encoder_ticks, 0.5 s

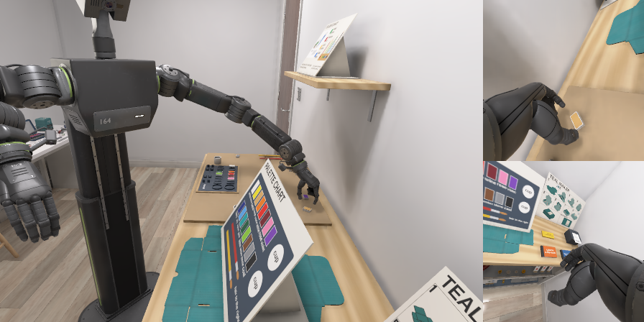R joints 119 86 -124 125 62 -57 47, 463 -340 278, 0 0 -100, 100 2 0, 47, tips 13 9 104, 18 69 105, 3 69 105, -11 69 102, -23 71 92. L joints 53 55 -73 61 67 -31 18, 602 442 62, 0 -1 -100, -100 -9 0, 30, tips 12 -10 104, 13 -68 106, 5 -37 62, -8 -34 55, -18 -32 50. Torso joints 864. Base. Camera 985 -431 563, -59 72 -36, 77 64 3
3406,3021,634,3474,2759,1400,2585,47,13,9,104,18,69,105,3,69,105,-11,69,102,-23,71,92,2646,2669,1213,2737,2814,1695,2252,30,12,-10,104,13,-68,106,5,-37,62,-8,-34,55,-18,-32,50,864,0,0,2048

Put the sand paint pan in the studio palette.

3405,3020,634,3473,2760,1401,2585,46,12,10,104,18,69,105,3,69,105,-10,69,102,-23,70,91,2644,2648,1211,2700,2822,1708,2232,29,12,-12,104,13,-68,105,5,-37,62,-9,-34,55,-18,-32,50,864,0,0,2048
